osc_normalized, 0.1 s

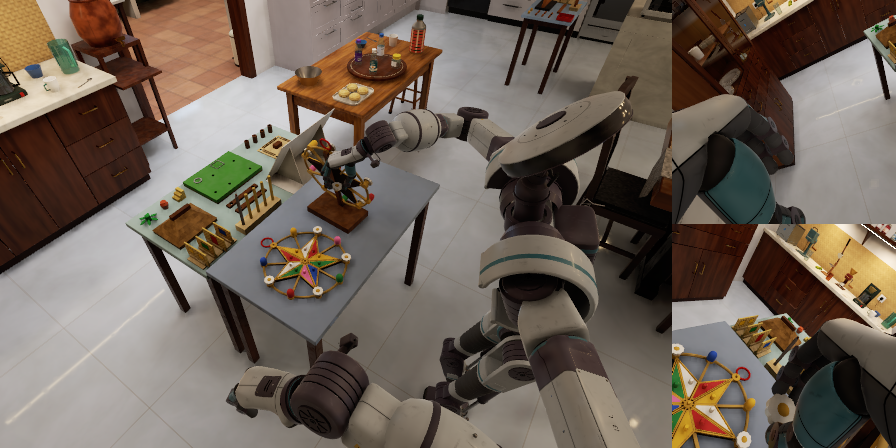R 616 -276 1138, 14 1 -99, 98 14 14, 29, tips 21 31 153, 34 81 154, 9 81 154. L 464 583 1332, 4 0 -100, -100 0 -4, 50, tips 21 -23 153, 34 -93 155, 9 -93 155. Base. Camera 260 801 2085, 22 -66 -71, -95 -30 -2

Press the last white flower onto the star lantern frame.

[0.057, 0.058, -0.123, 0.015, -0.074, 0.067, 0.76, 0.000, 0.000, 0.000, 0.000, 0.000, 0.000, 0.000, 0.000, 0.000, 0.000, 0.000, 0.000, 0.000, 0.000, 0.000, 0.15, 0.000, 0.000, 0.000, 0.000, 0.000, 0.000, 0.000, 0.000, 0.000, 0.000, 0.000, 0.000]
